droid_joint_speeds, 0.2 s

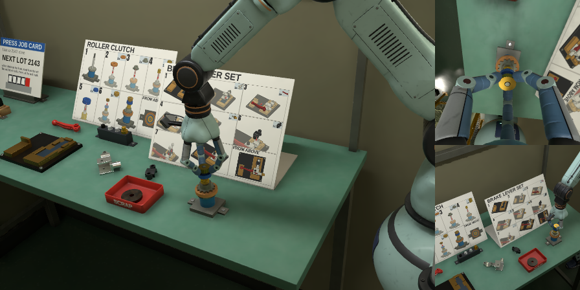R joints -15 31 97 -2 47 119, 496 138 125, 0 0 -100, -21 -98 0, 22, tips 0 -19 145, 17 9 146, -17 10 145. Torso joints 306. Base. Camera -124 800 714, 56 -65 -50, -78 -62 -7

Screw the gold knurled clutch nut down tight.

[0.00, 0.00, 0.00, 0.00, 0.00, 0.00, 0.83, 0.000, -0.076, 0.030, 0.102, 0.039, 0.045, -0.090, 0.076, 0.050, 0.000, 0.000, 0.000, 0.00]
